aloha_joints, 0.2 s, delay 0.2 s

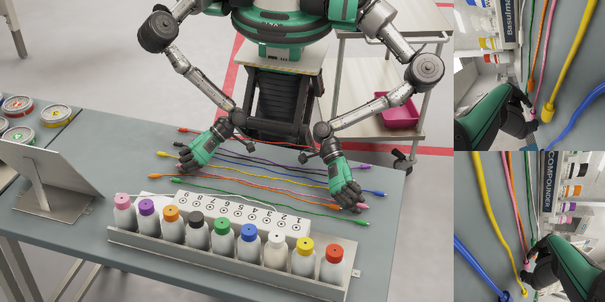R joints 90 15 -133 100 40 -96 85, 440 -175 12, 1 -77 -64, 100 3 -1, 15, tips 15 26 124, 16 67 125, 6 43 74, -10 40 66, -22 39 60. L joints 42 57 -77 109 -5 -88 46, 449 346 13, 4 77 -64, -100 5 1, 15, tips 15 -26 124, 15 -68 125, 6 -44 74, -10 -40 66, -22 -40 59. Torso joints 335. Base. Camera 1528 374 1072, -72 -27 -64, -33 94 -3
[0.732, 0.987, -1.339, 1.906, -0.080, -1.528, 0.803, 0.16, 0.015, -0.026, 0.124, 0.015, -0.068, 0.125, 0.006, -0.044, 0.074, -0.010, -0.040, 0.066, -0.022, -0.040, 0.059, 1.571, 0.266, -2.321, 1.751, 0.696, -1.674, 1.477, 0.15, 0.015, 0.026, 0.124, 0.016, 0.067, 0.125, 0.006, 0.043, 0.074, -0.010, 0.040, 0.066, -0.022, 0.039, 0.060, 0.335, 0.000, 0.000, 0.000]

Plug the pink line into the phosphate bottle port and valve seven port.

[0.727, 0.986, -1.338, 1.904, -0.081, -1.528, 0.810, 0.09, 0.015, -0.030, 0.124, 0.015, -0.063, 0.125, 0.006, -0.044, 0.074, -0.010, -0.040, 0.066, -0.021, -0.040, 0.059, 1.570, 0.266, -2.321, 1.748, 0.696, -1.672, 1.475, 0.09, 0.015, 0.030, 0.124, 0.015, 0.064, 0.125, 0.006, 0.043, 0.074, -0.009, 0.040, 0.066, -0.021, 0.039, 0.059, 0.335, 0.000, 0.000, 0.000]
